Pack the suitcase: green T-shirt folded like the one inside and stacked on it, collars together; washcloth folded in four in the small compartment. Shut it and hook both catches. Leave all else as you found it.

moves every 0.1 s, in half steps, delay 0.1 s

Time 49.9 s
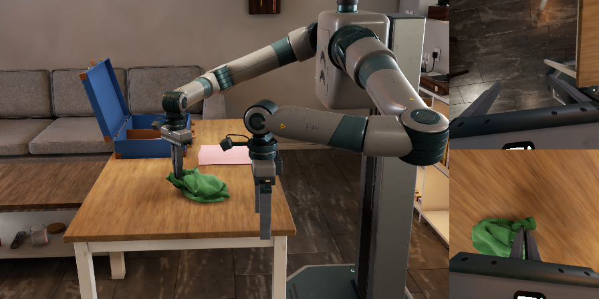C518 R453658658499600500439500579005e492587734 L517638521500600500499500600128e598576498

hold
hold
R502494502
hold
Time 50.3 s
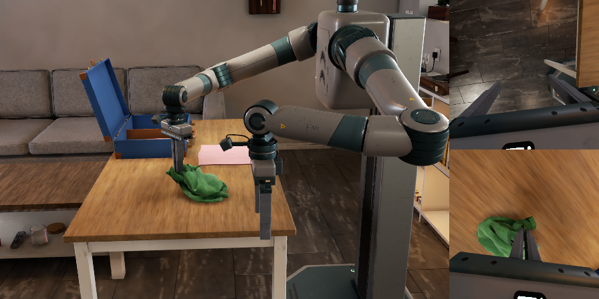C518 R454654658500600500439500579005e491585735 L517638521500600500499500600128e598576498

hold
R502498502
hold
R502494504
R508468510502490506500
R516438516502478512500
R520412520504470516500e487448536
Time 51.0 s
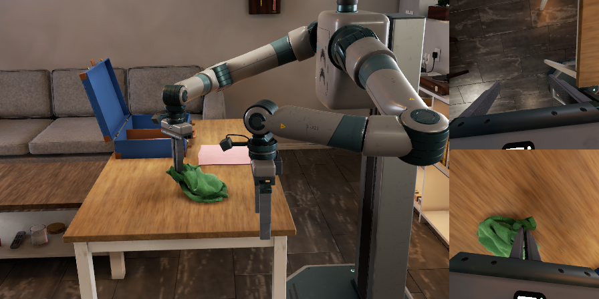C518 R454653659499600500438499578005e491585736 L517638521500600500499500600128e598576498

R524402524504466516500
R526398524506466516500
R526398524506464516500
R526398522506464518500
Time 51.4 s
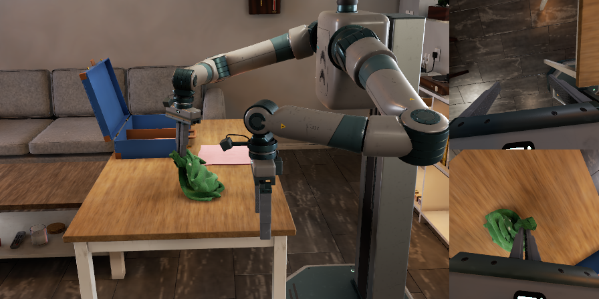C518 R457639662489599501426491567005e490576742 L517638521500600500499500600128e598577498

R524398524506464518500
R526398522506464518500
R524398524506466518500
R524398522508466520500
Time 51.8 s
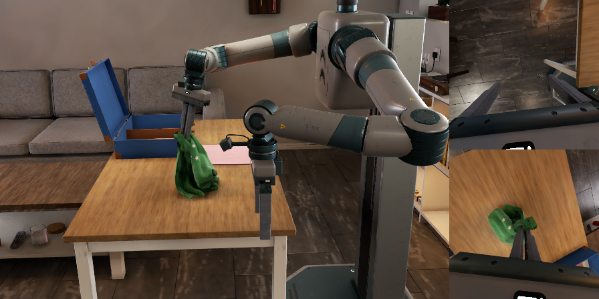C518 R460623665479598501416481551005e489567748 L517638521500600500499500600128e598577498

R522402524510468522500e496410522
R522404522512470522500e496394518
R522404522514472524500e498394518
R522404522514472524500e504398518
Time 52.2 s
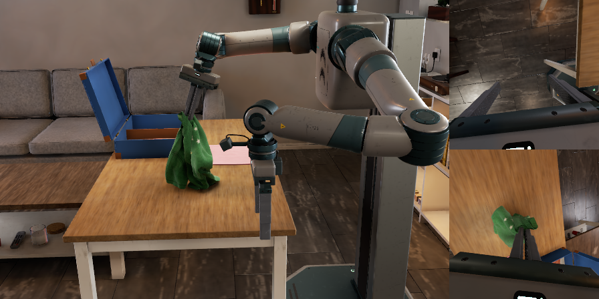C518 R464607668467595501411469534005e488554752 L517638521500600500499500600128e598577498

R522404522514472524500e508392516 Le496494500
R522404522514472524500e512396516
R522402520514470524500e514408516
R522404520514470524500e516422516
